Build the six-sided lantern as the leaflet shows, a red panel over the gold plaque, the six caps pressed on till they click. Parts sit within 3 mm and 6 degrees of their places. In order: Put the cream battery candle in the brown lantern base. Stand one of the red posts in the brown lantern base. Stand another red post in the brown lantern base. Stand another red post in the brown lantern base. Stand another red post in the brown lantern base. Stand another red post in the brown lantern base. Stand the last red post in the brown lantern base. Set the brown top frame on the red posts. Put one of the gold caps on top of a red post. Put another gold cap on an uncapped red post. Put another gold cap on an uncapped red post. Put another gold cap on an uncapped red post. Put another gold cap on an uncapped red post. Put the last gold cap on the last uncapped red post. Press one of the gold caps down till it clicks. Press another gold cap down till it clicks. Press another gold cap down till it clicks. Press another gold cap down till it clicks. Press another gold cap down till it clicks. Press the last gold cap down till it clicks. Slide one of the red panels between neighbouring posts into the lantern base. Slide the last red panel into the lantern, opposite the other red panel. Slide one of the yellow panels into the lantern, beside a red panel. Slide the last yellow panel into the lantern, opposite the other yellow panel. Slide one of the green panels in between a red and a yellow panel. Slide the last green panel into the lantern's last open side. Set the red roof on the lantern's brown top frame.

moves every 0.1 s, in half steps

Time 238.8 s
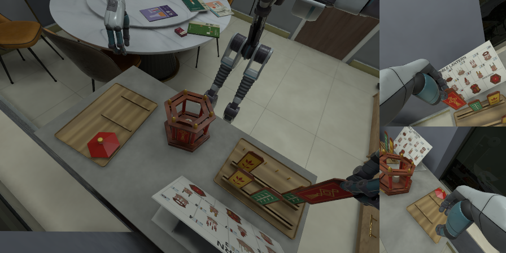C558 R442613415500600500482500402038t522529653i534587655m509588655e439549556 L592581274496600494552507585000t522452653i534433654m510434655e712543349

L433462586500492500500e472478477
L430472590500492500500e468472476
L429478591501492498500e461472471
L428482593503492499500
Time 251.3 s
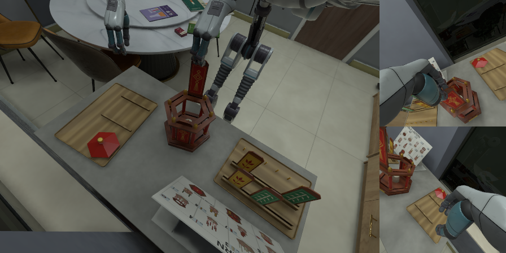C558 R442613416500600500482500402038t522529653i534587655m509588655e439549556 L518589373498600494537507592000t522453653i534432654m511435653e613513325

L500498494504506499500
L500500494504506499500
L500500494504506499500
L499500496504504501500
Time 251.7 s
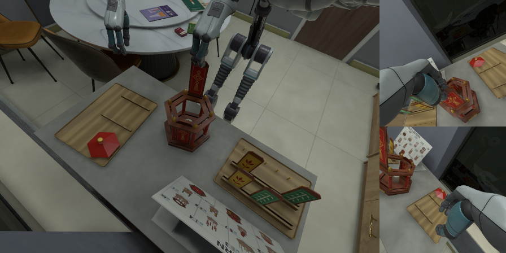C558 R442613415500600500482500402038t522529653i534587655m509588655e439549556 L518589371498600497542504591000t522453653i534432654m511435653e617515325

L499500497
hold
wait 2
Lt500476491i499509497m496515491
hold
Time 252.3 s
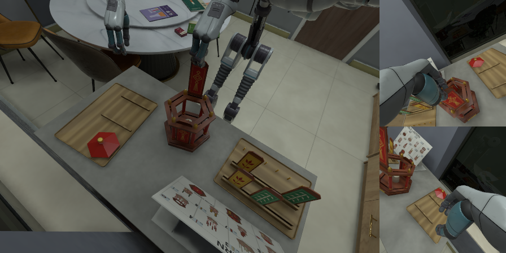C558 R442613416500600500482500402038t522529653i534587655m509588655e439549556 L518589371497600498542503591000t522453653i534432654m511435653e618515324

hold
Li498507497
L502502501
L502504501
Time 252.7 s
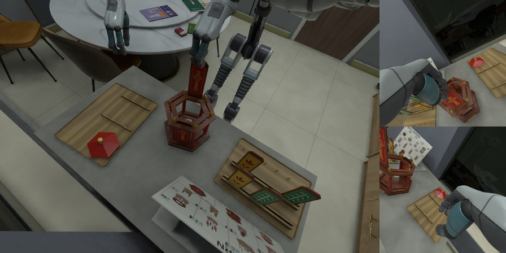C558 R442613415500600500482500402038t522529653i534587655m509588655e439549556 L518589371497600498542503591000t522453653i534432654m511435653e618515324

L503504499
L501502498
L500504500
L500510500
